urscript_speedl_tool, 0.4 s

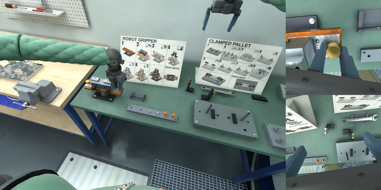R 367 295 685, 0 100 0, 99 0 -15, 110. L -147 590 557, 0 100 0, 84 0 -55, 25. Base. Head 8 49. Camera 1543, 0 76 64, 100 0 0

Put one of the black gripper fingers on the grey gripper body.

speedl(in_tool([0.000, 0.001, 0.001, 0.00, 0.00, 0.00]), a=5) # right
rq_move(0) # right
speedl(in_tool([0.000, 0.001, 0.000, 0.00, 0.00, 1.98]), a=5) # left
rq_move(255) # left
set_base([0.000, 0.000, 0.000])
set_head([0.00, 0.00])
